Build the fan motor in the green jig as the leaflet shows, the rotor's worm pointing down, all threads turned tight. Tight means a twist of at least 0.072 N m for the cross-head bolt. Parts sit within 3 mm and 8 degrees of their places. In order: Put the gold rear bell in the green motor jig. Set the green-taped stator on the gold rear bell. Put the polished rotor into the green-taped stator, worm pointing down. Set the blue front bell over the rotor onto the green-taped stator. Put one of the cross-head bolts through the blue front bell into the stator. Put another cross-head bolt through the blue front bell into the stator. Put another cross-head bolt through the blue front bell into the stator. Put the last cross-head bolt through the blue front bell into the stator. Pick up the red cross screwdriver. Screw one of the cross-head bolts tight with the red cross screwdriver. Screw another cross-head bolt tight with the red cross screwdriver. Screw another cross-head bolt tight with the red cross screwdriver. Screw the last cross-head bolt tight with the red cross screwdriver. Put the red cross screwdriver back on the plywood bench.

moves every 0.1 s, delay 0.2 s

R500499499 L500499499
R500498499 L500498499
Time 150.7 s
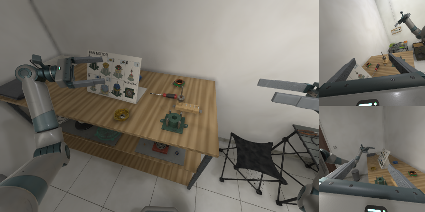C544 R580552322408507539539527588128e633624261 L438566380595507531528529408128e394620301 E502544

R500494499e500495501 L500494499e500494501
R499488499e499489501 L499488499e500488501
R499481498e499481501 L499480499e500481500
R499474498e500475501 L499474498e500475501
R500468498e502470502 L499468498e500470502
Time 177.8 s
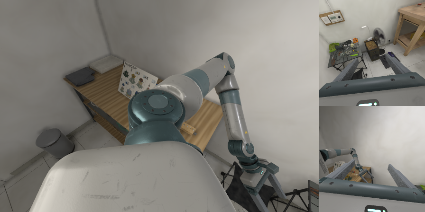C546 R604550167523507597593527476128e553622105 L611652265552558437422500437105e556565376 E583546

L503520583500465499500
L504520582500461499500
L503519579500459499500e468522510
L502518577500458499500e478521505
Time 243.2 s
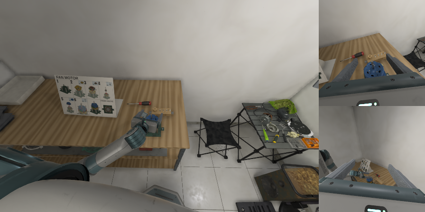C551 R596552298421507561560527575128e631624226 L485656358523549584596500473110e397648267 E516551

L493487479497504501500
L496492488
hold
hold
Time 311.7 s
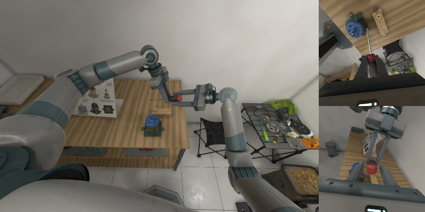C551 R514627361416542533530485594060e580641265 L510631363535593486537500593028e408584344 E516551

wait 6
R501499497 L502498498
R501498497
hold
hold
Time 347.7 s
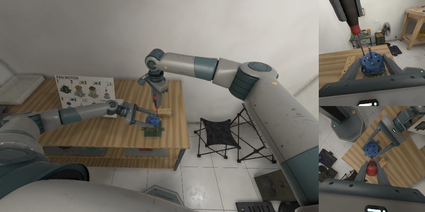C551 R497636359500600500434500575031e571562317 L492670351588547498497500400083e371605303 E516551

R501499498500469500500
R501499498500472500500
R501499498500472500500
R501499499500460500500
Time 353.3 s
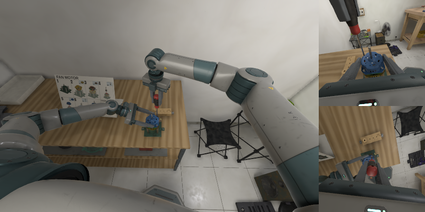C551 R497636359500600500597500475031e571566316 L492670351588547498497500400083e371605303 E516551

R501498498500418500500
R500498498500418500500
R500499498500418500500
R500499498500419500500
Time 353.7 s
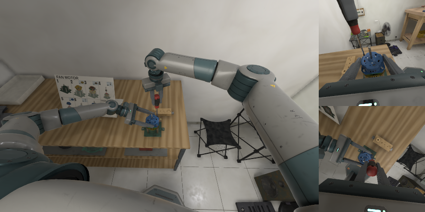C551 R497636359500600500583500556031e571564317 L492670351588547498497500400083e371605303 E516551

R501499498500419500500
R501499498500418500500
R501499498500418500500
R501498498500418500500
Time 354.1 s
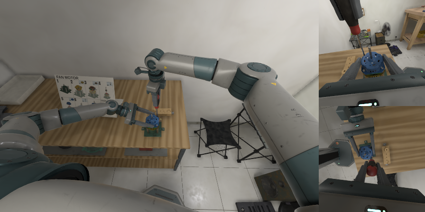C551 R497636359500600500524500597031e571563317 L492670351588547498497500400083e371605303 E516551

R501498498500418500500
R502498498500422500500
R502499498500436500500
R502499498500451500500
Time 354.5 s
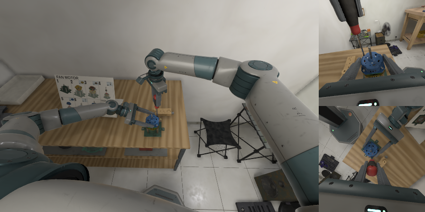C551 R497636359500600500434500575031e571561317 L492670351588547498497500400083e371605303 E516551

R501499498500463500500
R501499498500469500500
R501498498500472500500
R501498498500472500500
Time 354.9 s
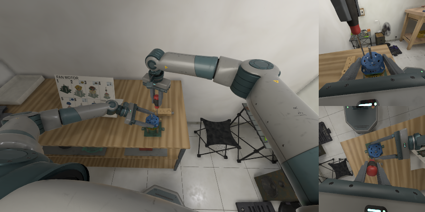C551 R497636359500600500407500537031e571560317 L492670351588547498497500400083e371605303 E516551

R501498498500460500500
R501499499500446500500
R501502499500448500500
R501505499500464500500
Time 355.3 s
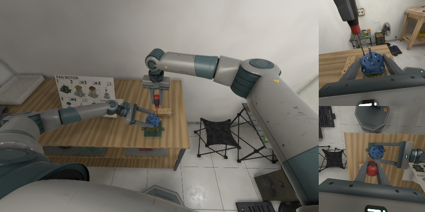C551 R497636359500600500400500508031e571560317 L492670351588547498497500400083e371605303 E516551

R501506498500498500500
R501504498500532500500
R501502498500559500500
R500501498500573500500
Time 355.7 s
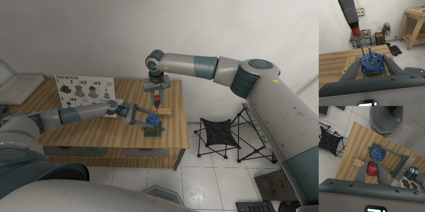C551 R497637359500600500402500481031e571560317 L492670351588547498497500400083e371605303 E516551

R500501498500579500500
R500501498500581500500e498510499
R501501498500575500500
R501501498500561500500
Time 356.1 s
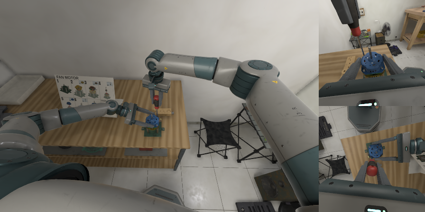C551 R497637359500600500411500545031e571561317 L492670351588547498497500400083e372605303 E516551

R501501499500546500500
R501501498500536500500
R501501498500531500500
R501501498500529500500
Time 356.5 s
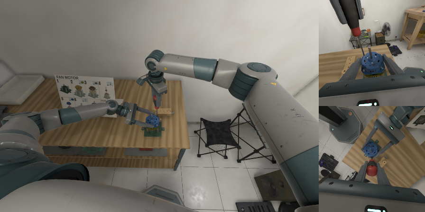C551 R497637359500600500458500591031e571563317 L492670351588547498497500400083e371605303 E516551

R501501498499528500500
R501501499499528500500
R501501498499528500500
R501501498500528500500
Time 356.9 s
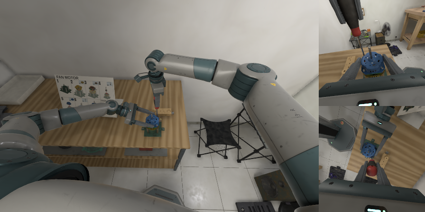C551 R497637359500600500486500599031e571564317 L492670351588547498497500400083e371605303 E516551

R501501498500528500500
R501501498500527500500
R501501498500528500500
R501501498500540500500
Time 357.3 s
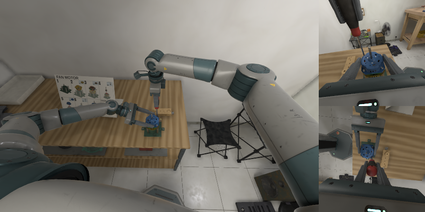C551 R497637359500600500510500599031e571564317 L492670351588547498497500400083e371605303 E516551

R501501498500556500500
R502501499500570501500
R502502499500578501500
R502501499500581501500
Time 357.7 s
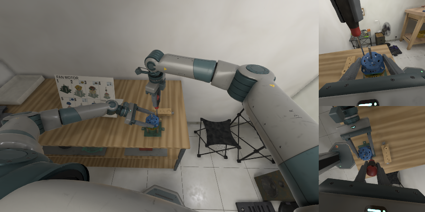C551 R497637359500600501558499581031e571565317 L492670351588547498497500400083e371605303 E516551

R501501498500582500500
R501501498500582500500
R501501498500582500500
R501501498500582501500
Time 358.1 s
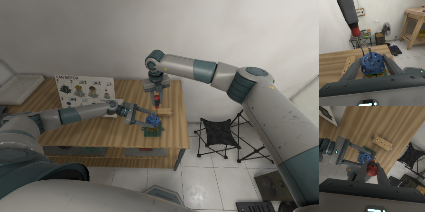C551 R497637359500600501598500522031e571566317 L492670351588547498497500400083e371605303 E516551

R502501498500583501500
R502501498500583501500
R501501498500583501500
R501501498500575501500
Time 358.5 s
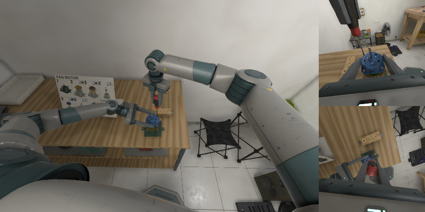C551 R497637359501600500581500442031e571568316 L492670351588547498497500400083e371605303 E516551

R501501498500554501500
R501501498500532501500
hold
hold
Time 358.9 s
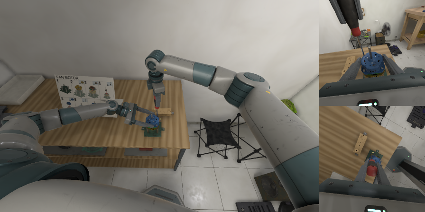C551 R497637359500600500523500403031e571571316 L492670351588547498497500400083e371605303 E516551

hold
R500501498500501500500
hold
R500500498
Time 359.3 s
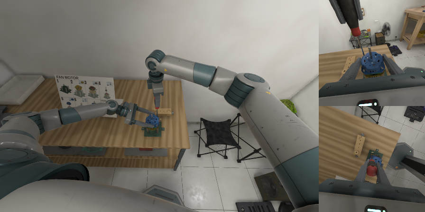C551 R497637359500600500515500401031e571571316 L492670351588547498497500400083e371605303 E516551

R501497499500502500500
R501494499500497501500
R501494499500475501500
R500494499500451501500
R500497498500433500500
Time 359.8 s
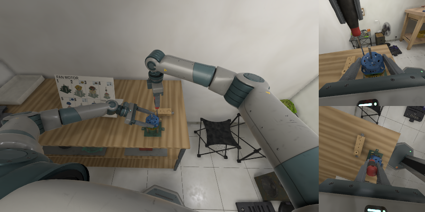C551 R497637359500600500516500401031e571571316 L492670351588547498497500400083e371605303 E516551

R500498498500424500500
R500498498500421500500
R500498499500419500500
R500499499500419500500
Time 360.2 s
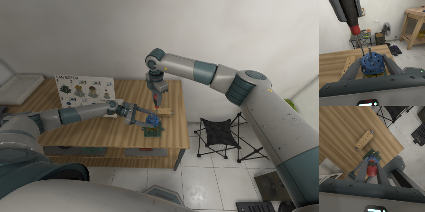C551 R497636359500600500566500425031e571569316 L492670351588547498497500400083e371605303 E516551

R500499498500418500500
R501499498501418500500
R501498498500418501500
R501499498500419501500
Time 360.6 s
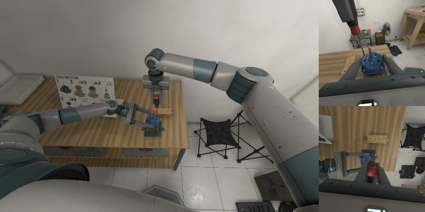C551 R497636359500600500600500509031e571565317 L492670351588547498497500400083e371605303 E516551

R500499498500419500500
R501499498500419500500
R501498498500418500500
R501498498500418500500
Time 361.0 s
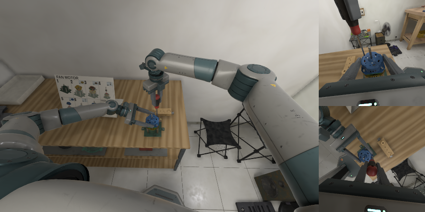C551 R497636359500600500559500581031e571564317 L492670351588547498497500400083e371605303 E516551

R501498498500418500500
R501499498500426500500
R501499498500440500500
R501499498500455500500
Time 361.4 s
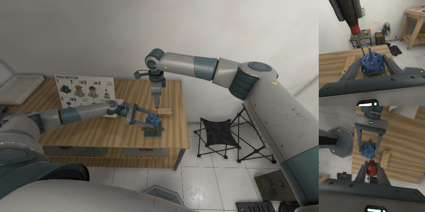C551 R497636359500600500489500599031e571562317 L492670351588547498497500400083e371605303 E516551

R501499498500465500500
R501499498500470500500
R501499498500472500500
R501498498500473500500
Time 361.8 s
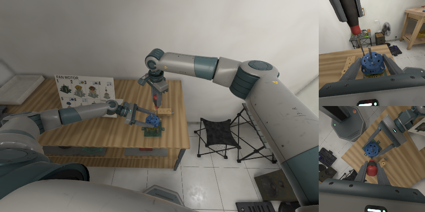C551 R497636359500600500434500575031e571561317 L492670351588547498497500400083e371605303 E516551

R501498498500473500500
R501498498500473500500
R501499498500473500500
R501499498500473500500
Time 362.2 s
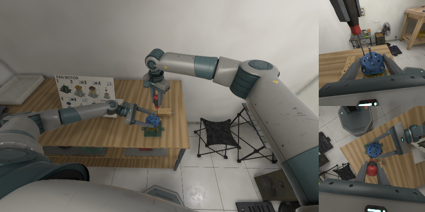C551 R497636359500600500415500553031e571561317 L492670351588547498497500400083e371605303 E516551

R501499499500473500500
R501498499500473500500
R501498499500461500500
R501499499500446500500
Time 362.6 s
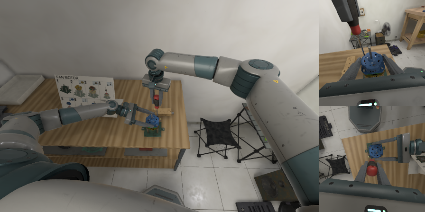C551 R497636359500600500404500527031e571560317 L492670351588547498497500400083e371605303 E516551

R501501498500448500500
R501505498
R501506498500498500500
R501504498500532500500
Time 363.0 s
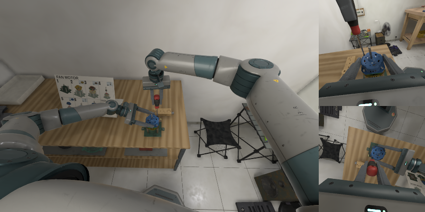C551 R497636359500600500401500485031e571560317 L492670351588547498497500400083e371605303 E516551

R501502498500558500500
R501501498500572500500e498511499
R501501498500578500500
R501501498500580500500
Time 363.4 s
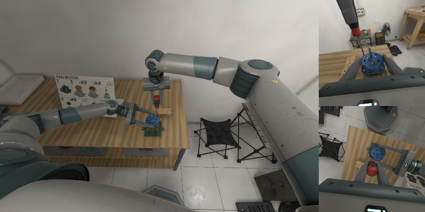C551 R497637359500600500400500507031e571561317 L492670351588547498497500400083e372605303 E516551

R501501499500574500500
R501501498500560500500
R501501498500546500500
R501501498500536500500
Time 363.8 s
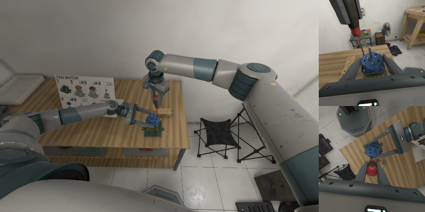C551 R497638359500600500435500576031e571564317 L492670351588547498497500400083e372605303 E516551

R501501498500531500500
R501501498500529500500
R501501498499528500500
R501501498499528500500
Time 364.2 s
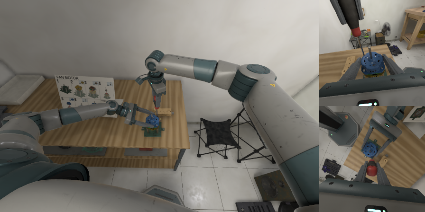C551 R497638359500600500465500594031e571564317 L492670351588547498497500400083e372605303 E516551

R501501498499528500500
R501501498500528500500
R501501498500528500500
R501501498500528500500
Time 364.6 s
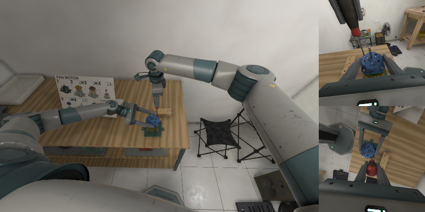C551 R497638359500600500496500600031e571565317 L492670351588547498497500400083e372605303 E516551

R501501498499530500500
R501501498499543500500
R501502498500558500500
R501501498500571500500
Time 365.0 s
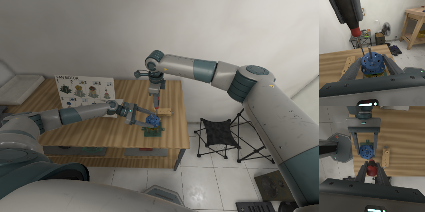C551 R497638359500600500525500597031e571565317 L492670351588547498497500400083e372605303 E516551

R501501498500578500500
R502501498500580501500
R502502498499581501500
R502502498500581501500
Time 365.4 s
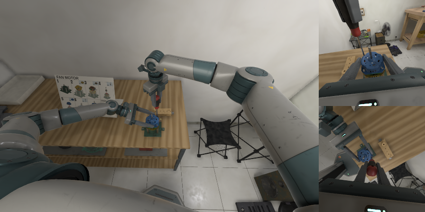C551 R497638359500600501575499566031e571567316 L492670351588547498497500400083e372605303 E516551

R501501498499582501500
R501501498500582500500
R501501498500582500500
R501501498500581500500
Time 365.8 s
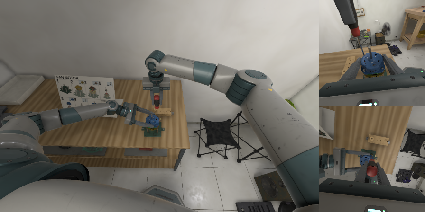C551 R497638359500600501598500479031e571569316 L492670351588547498497500400083e371605303 E516551

R501501498500581501500
R501501498500571501500
R501501498500550501500
hold
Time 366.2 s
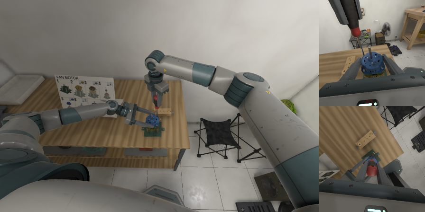C551 R497638359501600500559500419031e570571316 L492670351588547498497500400083e372605303 E516551

hold
hold
hold
hold
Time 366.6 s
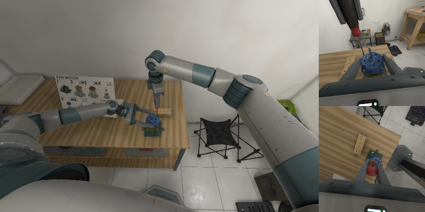C551 R497638359501600500521500402031e570573315 L492670351588547497497500400083e372605303 E516551

R501500498500499501500
R501499498500496501500
R501494498
R500489498500493501500
R500486499500475500500
